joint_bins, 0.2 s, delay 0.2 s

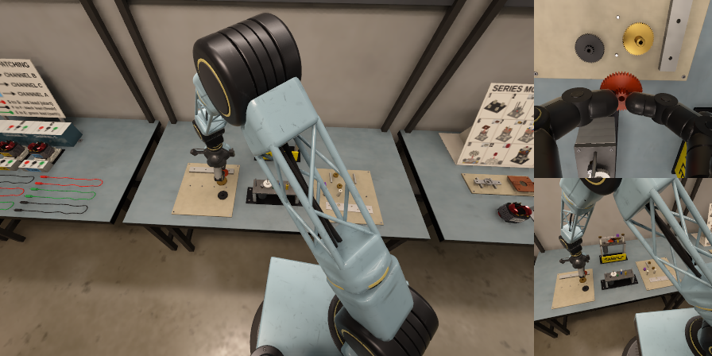R joints -52 44 -6 99 3 34 38, 549 508 1004, 7 1 -100, 99 12 7, 6, tips 0 -17 158, 30 100 175, 0 13 160, -30 96 176. Torso joints 651. Base. Camera 11 216 1791, 56 10 -82, 17 -99 0

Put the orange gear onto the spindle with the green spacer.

137 116 128 145 127 123 119 0 128 128 128 128 128 128 128 128 128 128 128 128 128 128 128 128
